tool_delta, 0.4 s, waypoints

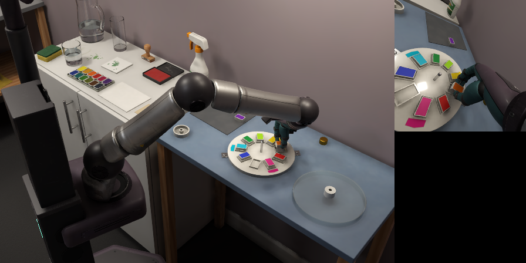R 274 959 1150, 0 100 0, -12 0 99, 17, tips 15 31 124, 24 63 125, 7 63 125, -11 43 56, -22 42 51. Base. Camera 1006, 0 62 78, 100 0 0

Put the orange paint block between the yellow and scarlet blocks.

R499498504500500499485t501516495i499493498m499491497r500500500l500500500 B500500500
